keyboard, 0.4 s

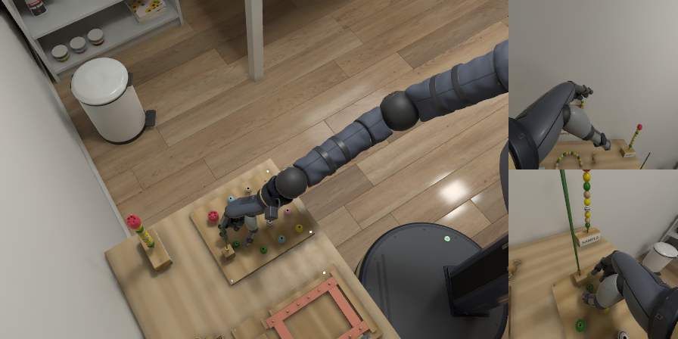R -79 1114 354, -17 83 -53, -95 0 30, 25, tips 15 19 124, 15 74 125, 7 44 74, -10 40 66, -21 39 60. L 116 744 39, -75 38 55, 67 42 61, 96, tips 15 12 123, 21 -106 124, 4 -106 125, -13 -107 122, -28 -104 102. Base. Camera 1154, -3 90 44, 100 3 0

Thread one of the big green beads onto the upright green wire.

R> f13 x4 thumb 0 4 0 index 0 -3 0 middle 0 0 -1 ring 0 0 -1 little 0 0 -1
